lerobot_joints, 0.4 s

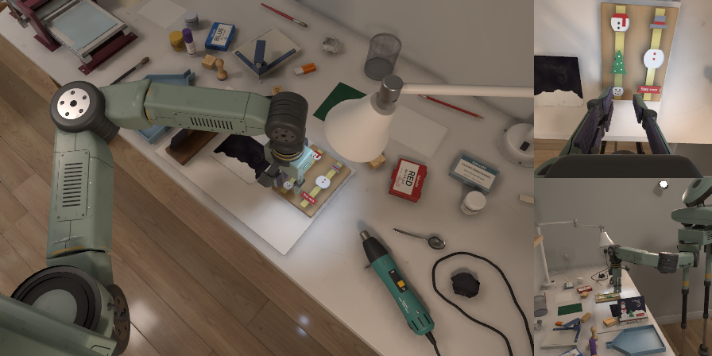R joints -32 102 85 111 79 89 118, 645 -199 828, 3 -2 -100, -32 -95 1, 33. Torso joints 567. Base. Camera 246 -323 1635, 43 19 -88, 34 -94 -4
{"j1.pos": -31.6, "j2.pos": 101.6, "j3.pos": 84.6, "j4.pos": 111.4, "j5.pos": 78.5, "j6.pos": 89.3, "j7.pos": 118.3, "grip.pos": 27, "t1.pos": 566.6, "forward.pos": 0.0, "left.pos": 0.0, "turn_left.pos": 0.0}

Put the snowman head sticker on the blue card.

{"j1.pos": -31.2, "j2.pos": 102.1, "j3.pos": 85.3, "j4.pos": 108.9, "j5.pos": 77.3, "j6.pos": 90.6, "j7.pos": 123.2, "grip.pos": 27, "t1.pos": 566.0, "forward.pos": 0.0, "left.pos": 0.1, "turn_left.pos": 0.0}
